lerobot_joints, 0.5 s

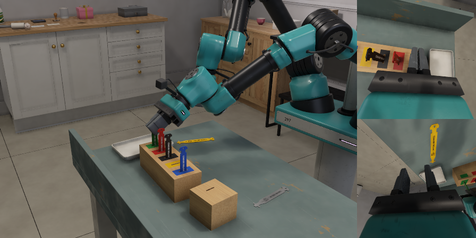R joints -13 33 111 -44 38 72, 631 -185 121, 20 -6 -98, 42 91 3, 36. L joints -20 63 74 -112 23 -75, 885 -84 127, 81 -11 -57, -14 -99 0, 2. Camera 1417 755 571, -55 -74 -39, -80 60 -1
{"right_j1.pos": -13.4, "right_j2.pos": 32.7, "right_j3.pos": 111.2, "right_j4.pos": -43.7, "right_j5.pos": 38.4, "right_j6.pos": 71.9, "right_grip.pos": 38, "left_j1.pos": -19.6, "left_j2.pos": 63.0, "left_j3.pos": 74.0, "left_j4.pos": -112.0, "left_j5.pos": 22.8, "left_j6.pos": -75.2, "left_grip.pos": 2}

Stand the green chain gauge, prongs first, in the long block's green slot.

{"right_j1.pos": -13.4, "right_j2.pos": 32.7, "right_j3.pos": 111.2, "right_j4.pos": -43.7, "right_j5.pos": 38.4, "right_j6.pos": 71.9, "right_grip.pos": 38, "left_j1.pos": -19.6, "left_j2.pos": 62.9, "left_j3.pos": 74.1, "left_j4.pos": -111.7, "left_j5.pos": 22.5, "left_j6.pos": -75.7, "left_grip.pos": 23}
